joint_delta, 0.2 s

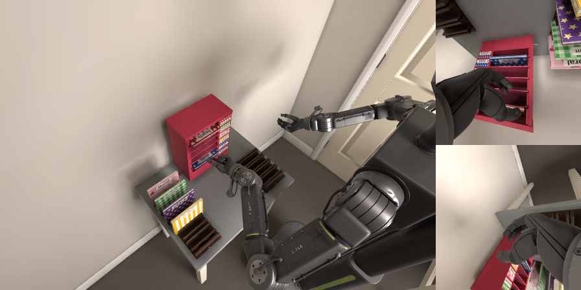R joints 26 57 -65 112 -12 -32 -112, 525 -179 232, 89 42 14, 15 0 -99, 29, tips 13 18 105, 20 61 106, 5 60 105, -8 33 55, -18 32 50. L joints 6 46 -33 116 -15 -45 -74, 545 267 270, 91 39 12, -33 54 77, 39, tips 12 -14 104, 20 -66 105, 6 -65 105, -8 -33 55, -18 -33 50. Torso joints 853. Base. Camera 147 619 1076, 43 -42 -80, -67 -75 4

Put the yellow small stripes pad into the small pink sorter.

Rt500500499i500500500m500500500l500500500 L413383645495482432716501t500500500i500499500r500500500l500500500 B500500500
